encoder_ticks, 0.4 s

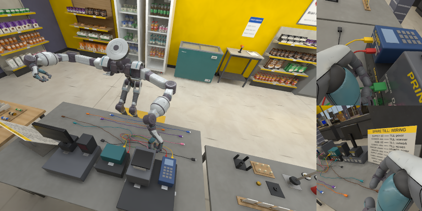R joints 114 97 -66 91 145 -77 -3, 563 -558 307, -21 73 -65, 96 27 0, 10, tips 24 36 133, 26 80 135, 9 54 92. L joints 131 63 -101 82 54 -65 141, 929 602 113, 67 -17 -72, 5 -96 27, 0, tips 22 -49 133, 28 -66 136, 9 -54 85. Torso joints 292. Base. Camera 1385 665 1013, -74 -10 -67, -21 97 9
3339,3149,1302,3085,3699,1171,2009,10,24,36,133,26,80,135,9,54,92,3538,2770,897,2977,2664,1308,3651,0,22,-49,133,28,-66,136,9,-54,85,292,0,0,2048

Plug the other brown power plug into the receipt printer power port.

3340,3149,1303,3086,3699,1171,2009,10,24,36,133,26,81,135,9,54,92,3538,2767,898,2976,2664,1308,3650,12,25,-36,134,26,-82,135,8,-54,92,292,0,0,2048
